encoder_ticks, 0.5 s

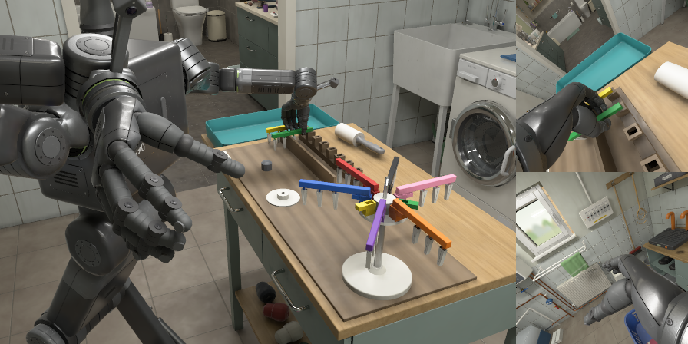R joints 5 125 17 136 -125 80 -11, 420 -376 507, 91 4 -42, 8 -99 8, 96, tips 15 -12 123, 21 106 124, 4 106 125, -13 107 122, -28 104 102. L joints 131 125 -130 92 31 -94 110, 107 742 75, 7 6 -100, 67 -74 0, 17, tips 15 -31 124, 21 -63 125, 4 -62 126, -13 -62 122, -28 -63 110. Torso joints 378. Base. Camera 617 -690 724, -38 80 -47, 91 41 -3
2108,3469,2240,3601,625,2955,1927,96,15,-12,123,21,106,124,4,106,125,-13,107,122,-28,104,102,3539,3467,569,3092,2404,982,3294,17,15,-31,124,21,-63,125,4,-62,126,-13,-62,122,-28,-63,110,378,0,0,2048

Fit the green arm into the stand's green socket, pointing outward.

2108,3470,2241,3600,626,2955,1926,96,15,-12,123,21,106,124,4,106,125,-13,107,122,-28,104,102,3546,3471,563,3089,2399,985,3292,0,15,-33,125,21,-53,126,4,-57,125,-13,-51,121,-27,-53,110,377,0,0,2048
